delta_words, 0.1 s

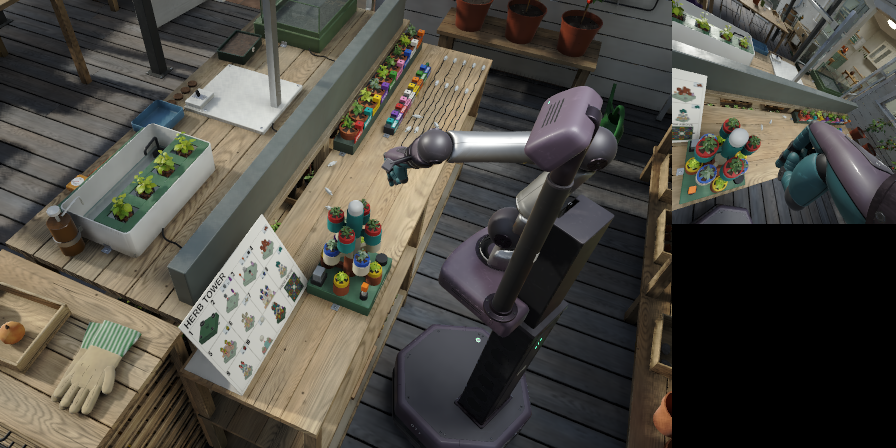R 175 1000 1017, 0 100 0, -46 0 89, 0, tips 21 44 82, 17 49 125, 6 43 75, -10 40 66, -22 39 59. Base. Camera 1461, 2 75 66, 100 -3 0

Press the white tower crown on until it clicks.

R right 0 open 29t496470542i501543503m498522541r499510539l501500527 B500500500
